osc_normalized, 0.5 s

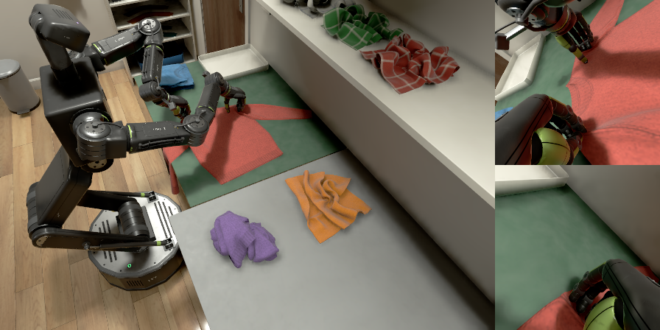R 622 64 816, 2 0 -100, 98 19 2, 38, tips 15 8 124, 21 64 126, 4 57 126, -12 47 122, -28 49 110. L 361 44 854, 0 0 -100, -93 -37 0, 0, tips 17 -57 117, 23 -64 125, 4 -66 124, -12 -63 121, -28 -85 110. Base. Camera 151 -1047 1803, 28 59 -76, 90 -43 0

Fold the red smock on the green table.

[0.000, -0.001, 0.000, 0.000, 0.000, 0.000, 1.00, 0.015, 0.241, -0.045, -0.006, -0.106, -0.029, 0.006, -0.063, -0.022, 0.000, 0.011, 0.000, 0.000, 0.009, 0.000, 0.000, 0.000, 0.000, 0.000, 0.000, 0.000, 1.00, 0.000, 0.000, 0.000, 0.000, 0.000, 0.000, 0.000, 0.000, 0.000, 0.000, 0.000, 0.000, 0.000, 0.000, 0.000, 0.000, 0.000, 0.000]
